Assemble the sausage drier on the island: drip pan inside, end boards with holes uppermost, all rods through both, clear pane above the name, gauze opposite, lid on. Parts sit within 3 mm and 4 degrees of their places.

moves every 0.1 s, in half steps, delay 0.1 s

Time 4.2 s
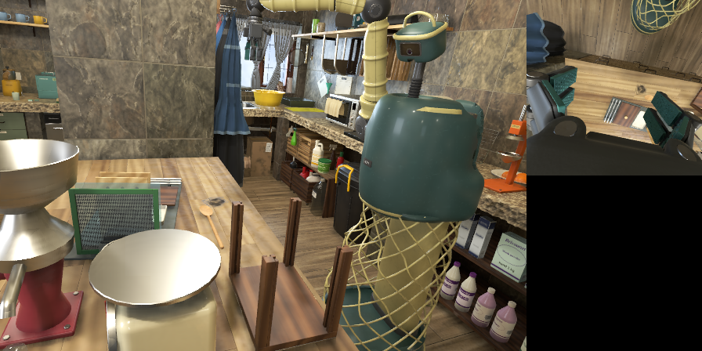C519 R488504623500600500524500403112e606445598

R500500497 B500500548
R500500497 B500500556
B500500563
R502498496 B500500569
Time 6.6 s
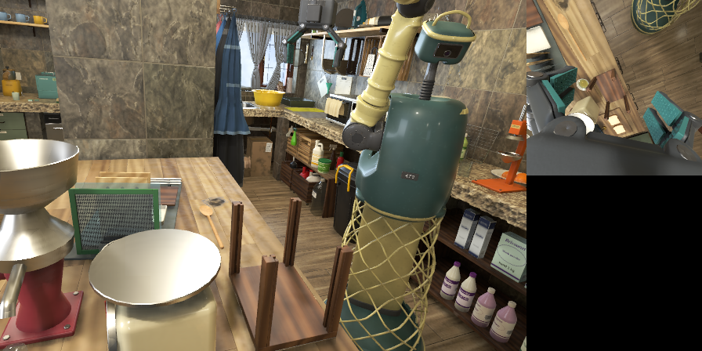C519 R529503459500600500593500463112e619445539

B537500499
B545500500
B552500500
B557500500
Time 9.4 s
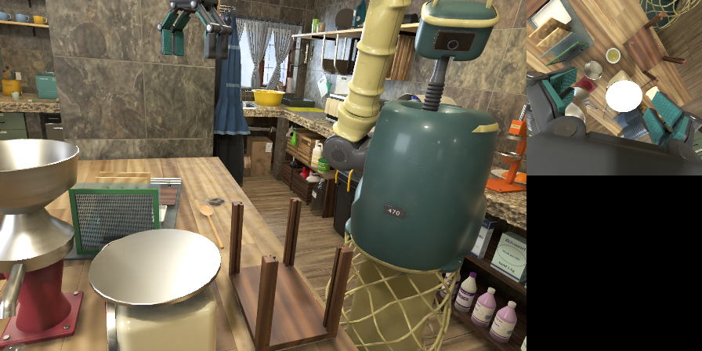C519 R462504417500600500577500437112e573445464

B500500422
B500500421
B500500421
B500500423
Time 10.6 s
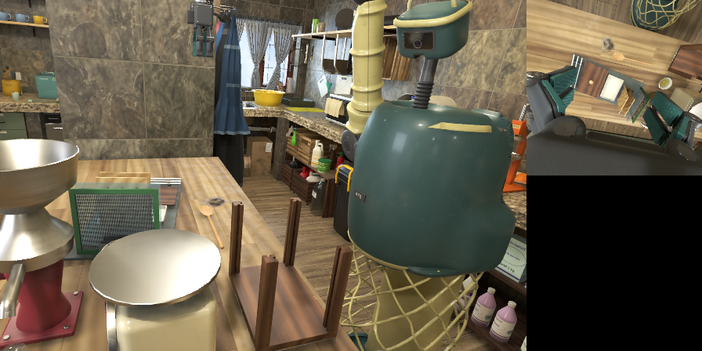C519 R450504527500600500527500404112e568445503

B500500486
R501500494
hold
R500498497
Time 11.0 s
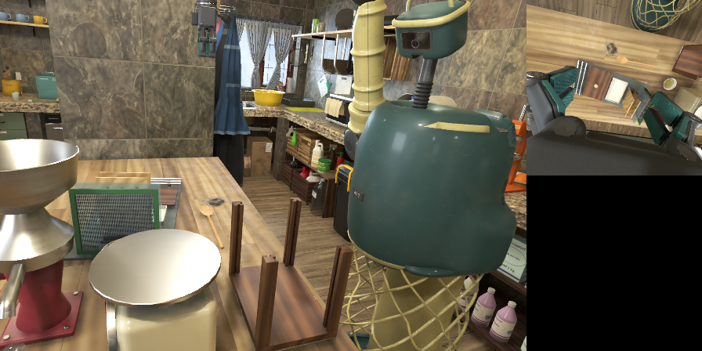C519 R451504533500600500523500403112e569445506

hold
hold
hold
hold
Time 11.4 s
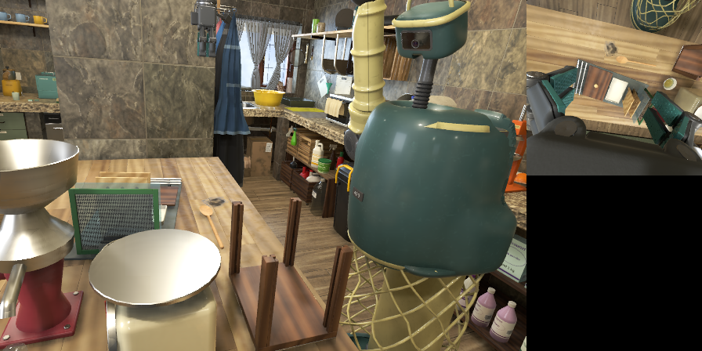C519 R451504533500600500523500403112e569445506

hold
R495502497
R484510490502500499500e483504504
R468518480503500497500e471506508
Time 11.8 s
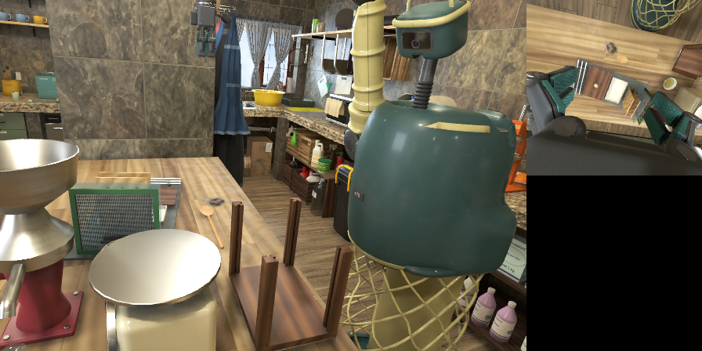C519 R450504532501600500523500403112e569445506

R452526472505498496500e456510512
R440534464505498496500e444514514
R431542456504498499500e436518516
R424548451504498499500e428522519
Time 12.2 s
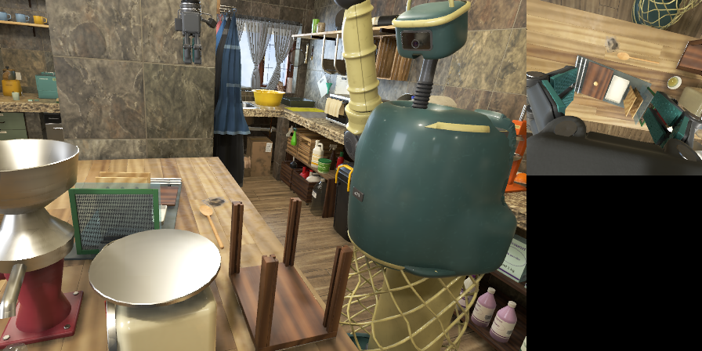C519 R439511525503600504524503403112e559448508

R420554446e421528523
R418558443501500502500e418532525
R417558441e416536527
R421556443500502503500e417540528
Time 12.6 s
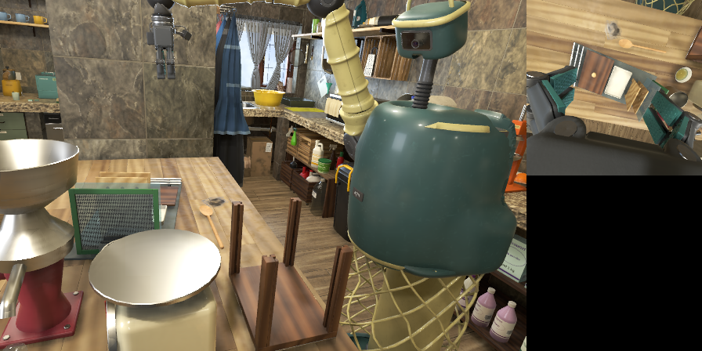C519 R421523514505600506525505403112e542454513

R426556447498504504500e423542529
R430552451494506505500e429542527
R436546459494506505500e436542526
R445540467494506505500e446538526
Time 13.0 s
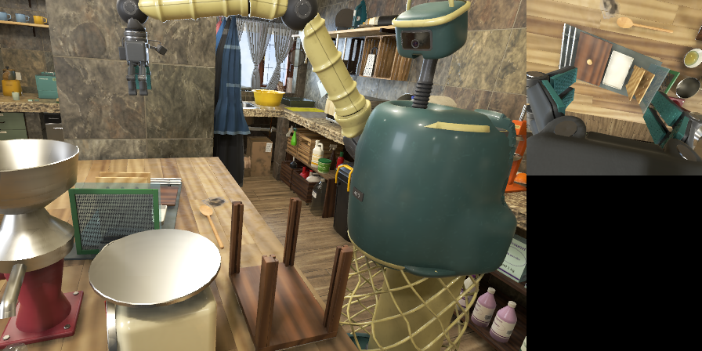C519 R405535503503600504521504402112e524464519

R455532472494504505500e456532522
R465524479494504505500e468526518
R476516486495504504500e477518513
R487508493e489510509
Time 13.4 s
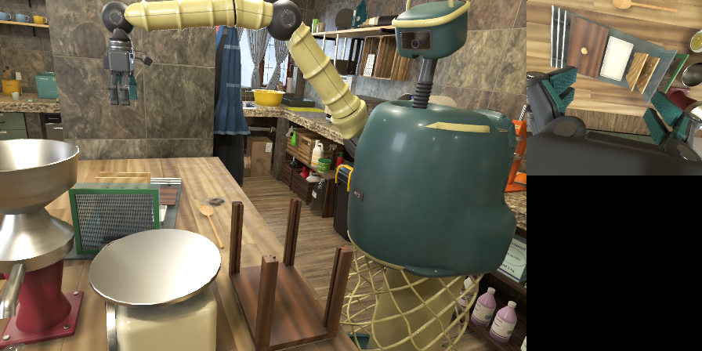C519 R395542497501600501518501402112e513472523

hold
hold
R502498499
hold
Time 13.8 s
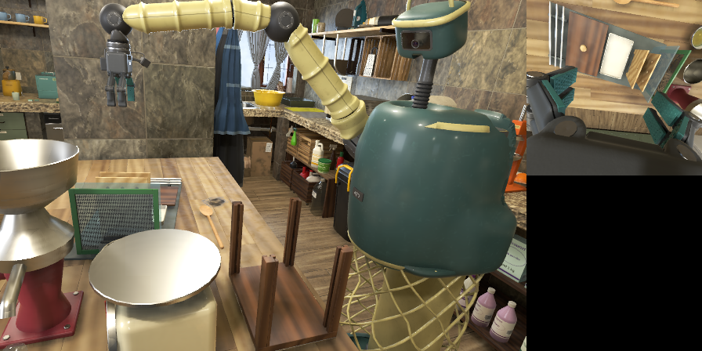C519 R394542497500600500517500401112e511473524

hold
hold
hold
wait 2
R508522501500502500473
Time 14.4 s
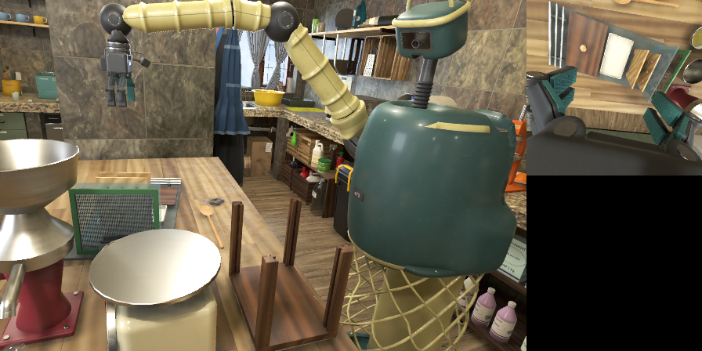C519 R394542497500600500517500401112e511473524

R517546502
R516572500
R512590498
R507602499499500498500
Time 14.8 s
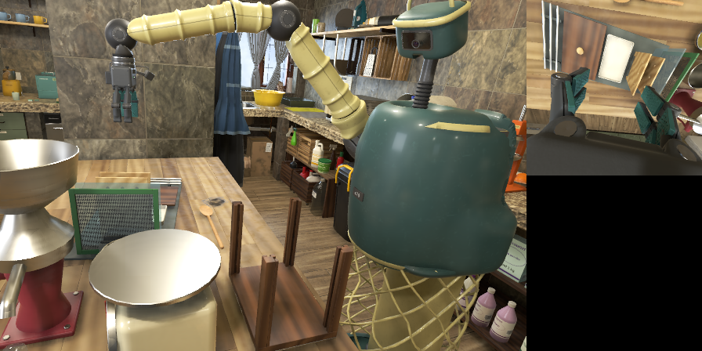C519 R397555497500600500516500401085e512472524

R503602500
R503602500
R504600499
R502600499
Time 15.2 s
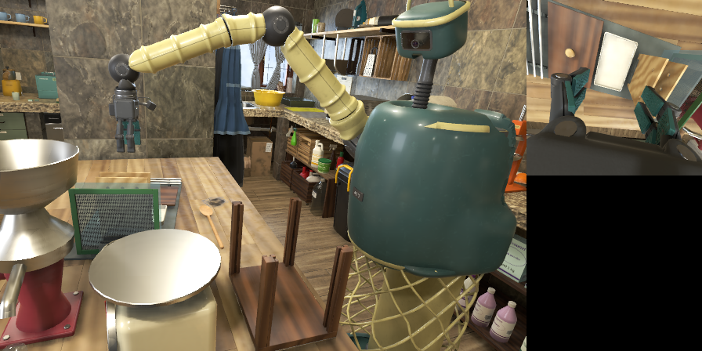C519 R398578497501600500516499401085e508476524

R500600500
R500598500
R502590499
R502570499
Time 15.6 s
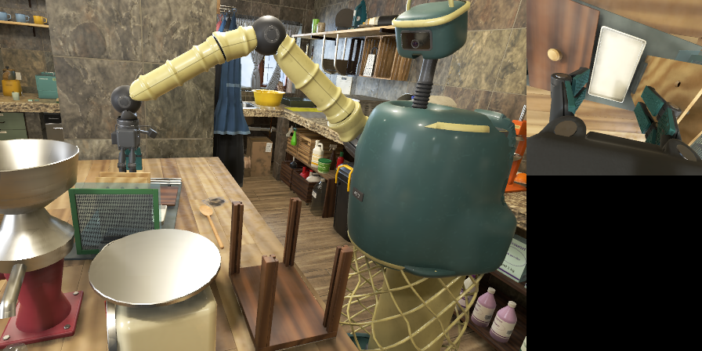C519 R398600497501600500516499401085e502484522

R502550499
R500524500
hold
hold
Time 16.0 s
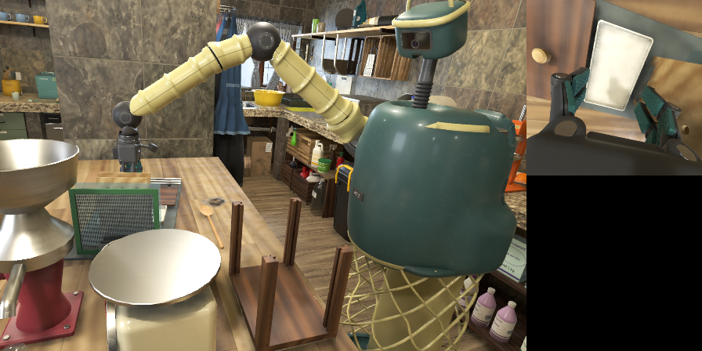C519 R398609497501600500516499401085e498488521

R502498499
hold
hold
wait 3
R500530500
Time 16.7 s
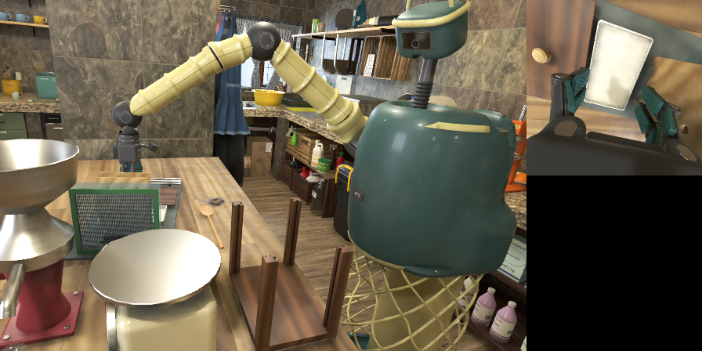C519 R398609497501600500516499401085e498488521

R501560502
R500576500
R500576500
R502572499
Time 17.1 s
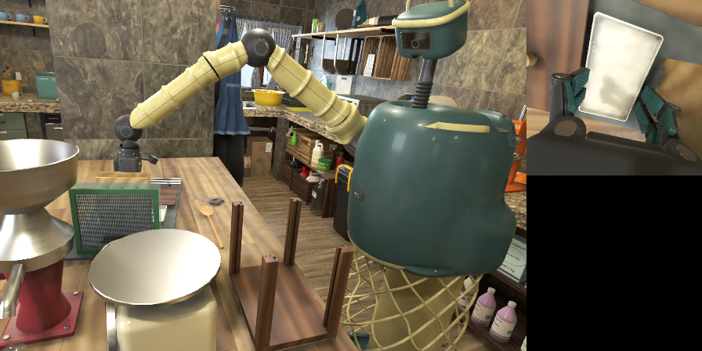C519 R398622497501600500516499401085e495493521

R500564500501502502500
R500552500
R502536499
R503518500
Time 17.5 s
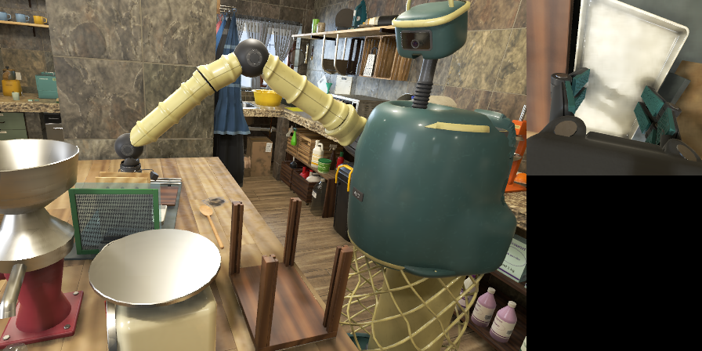C519 R398635497501600500515500401085e490501519

hold
hold
hold
R500500500500500500523
hold
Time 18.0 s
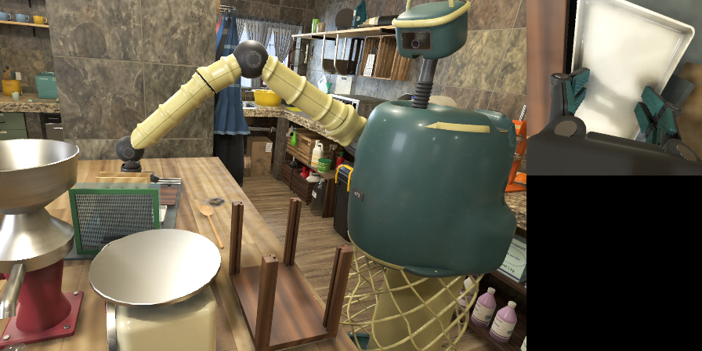C519 R398636497501600500515500401085e489502519

hold
hold
hold
hold
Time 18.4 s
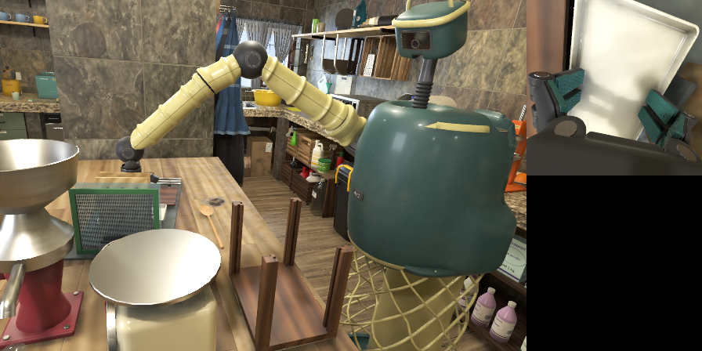C519 R398637497501600500515500401104e489502519

hold
hold
R502462499
R502424499
R502400499
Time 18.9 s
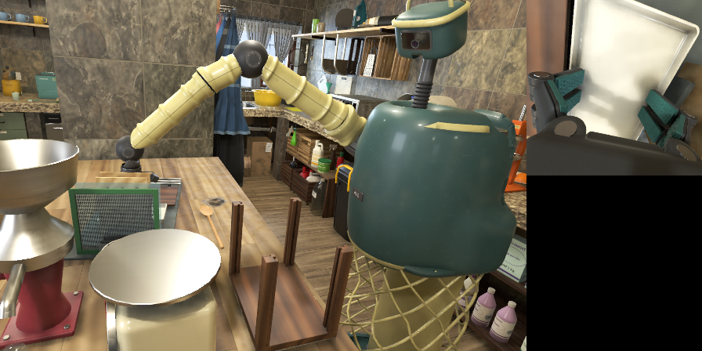C519 R398634497501600500515500401104e490501519

R503396500
R500394500
R500394500
R503394497
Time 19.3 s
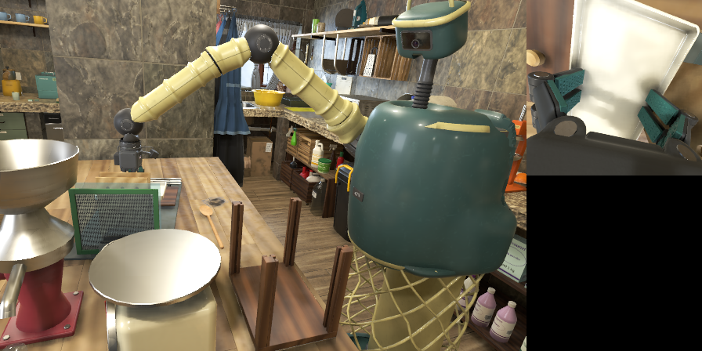C519 R398612497500600500515500401104e498489521

R506394495500498500500
R512396490500496500500
R520398484502496499500
R530404473502492499500
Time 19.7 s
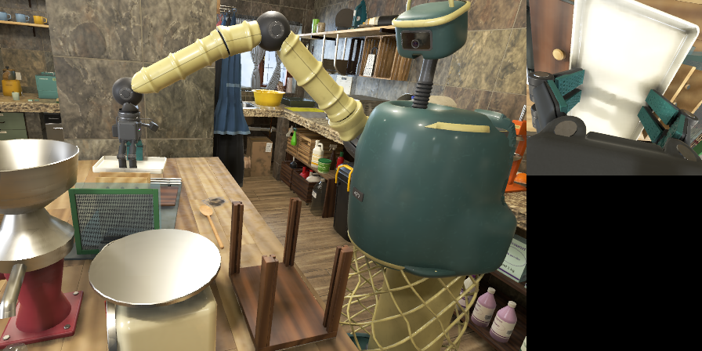C519 R399588496500600500517500401104e506479522

R540412460499490498500
R554428449499488498500
R563442441500484500500
R570458434500482500500
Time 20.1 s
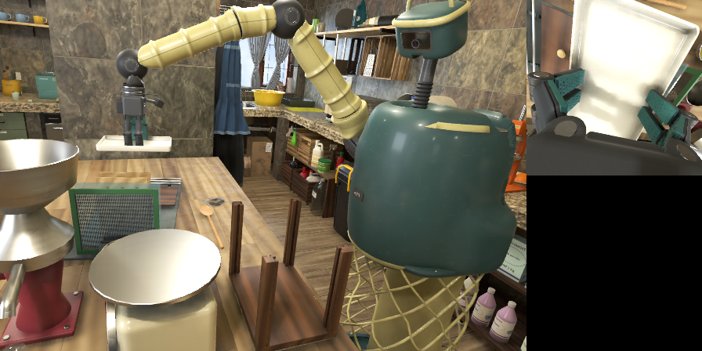C519 R408570488501600500524500403104e517469520

R574472430500482500500
R576486431500482500500
R577494430500480497500
R578498427500480497500
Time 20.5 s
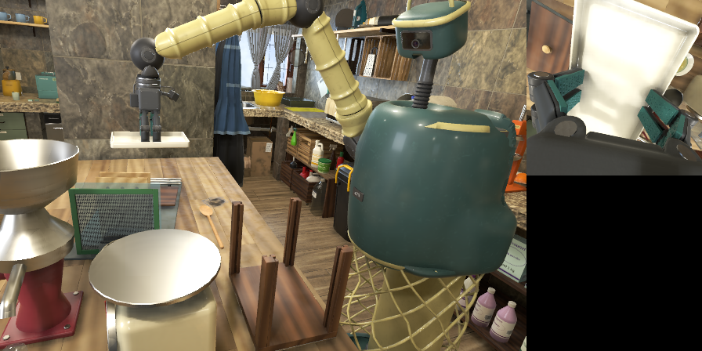C519 R424563473499600500537500407104e529461515

R578498427500480500500
R578498427500482500500
R578498427499482498500
R576500429499480498500
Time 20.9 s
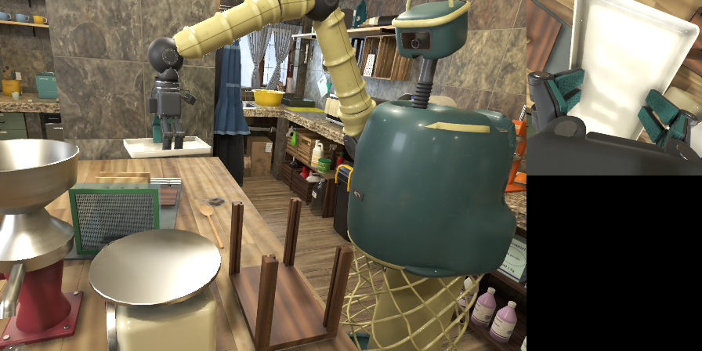C519 R441563457500600501551501414104e538456510

R576500429499480498500
R576498429500480500500
R577498430500482500500
R579498429499482498500e517492496
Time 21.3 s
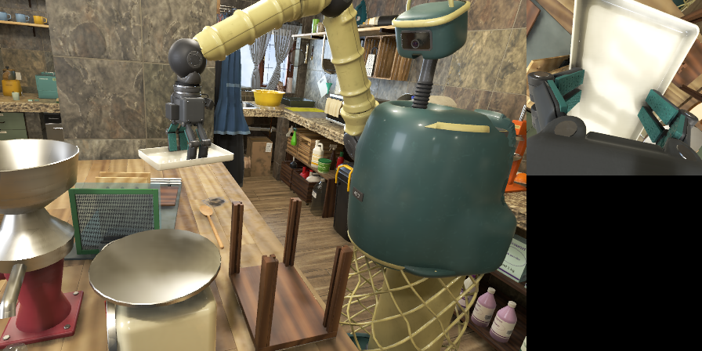C519 R457563441500600500563500422104e547454504

R577498430499480498500e505496509
R574500430499480498500e496498511
R576500429499482498500e494502505
R578498427499482498500e490504503
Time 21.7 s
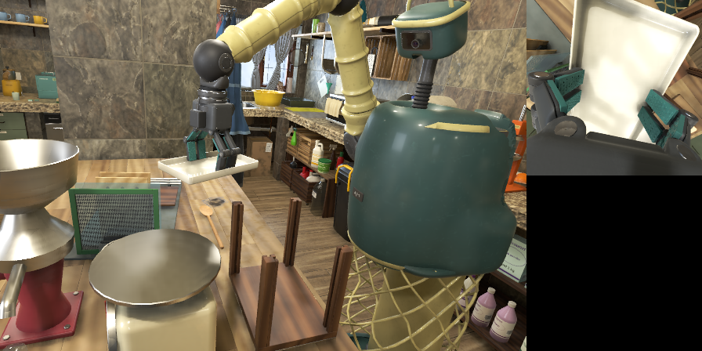C519 R474563425500600500574500433104e550453503

R578498427500480500500e489506499
R574498430500480500500e496506488
R573502431499482498500e486510488
R565510440499484498500e484512487
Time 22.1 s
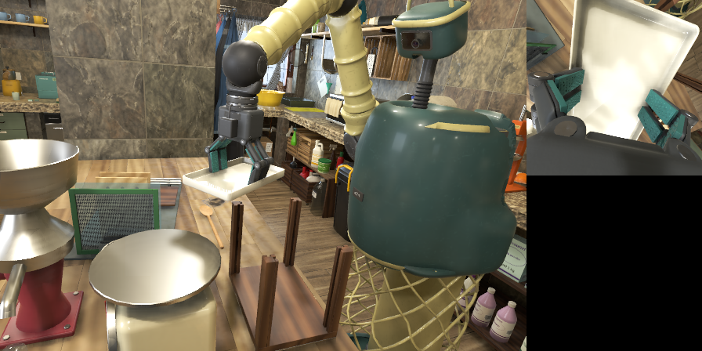C519 R491563409499600500583501444104e549454502

R549520455499488498500e477514488
R530530473499492498500e465518495
R513534487e471516495
R503524495e486510496
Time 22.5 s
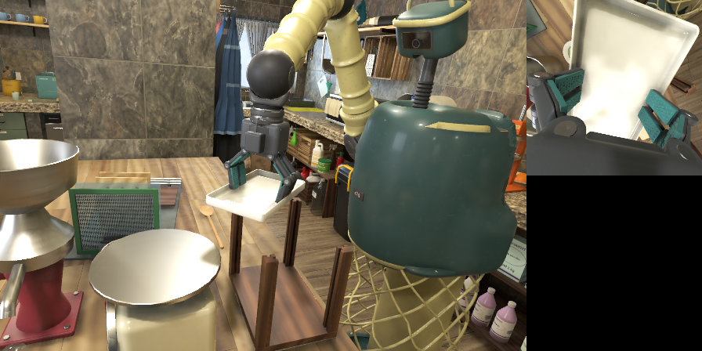C519 R502567398500600500588500453104e544457499

R502508499
hold
hold
hold
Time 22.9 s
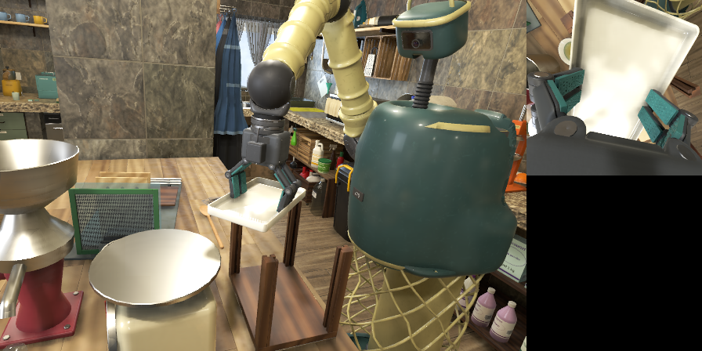C519 R503570398500600500588500453104e542458498

hold
hold
hold
hold
R503498500500498500500
